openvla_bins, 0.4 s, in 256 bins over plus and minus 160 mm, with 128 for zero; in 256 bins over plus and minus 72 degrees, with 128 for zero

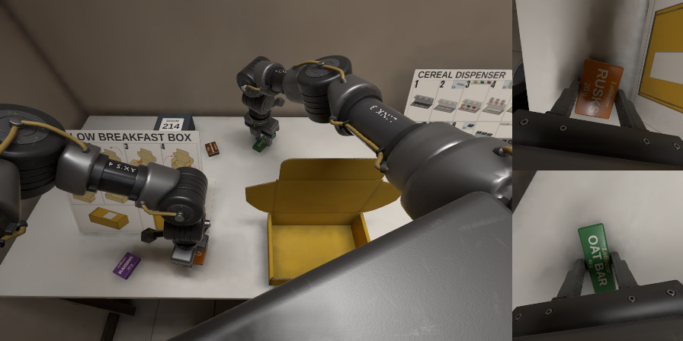R 28 -114 895, 10 46 88, 81 48 -34, 42. L -177 219 659, -17 55 82, 15 -80 58, 56. Base. Camera 679, 0 -58 -81

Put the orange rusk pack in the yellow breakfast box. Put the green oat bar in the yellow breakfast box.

128 128 129 128 128 128 77 128 128 127 128 128 128 122 128 128 128
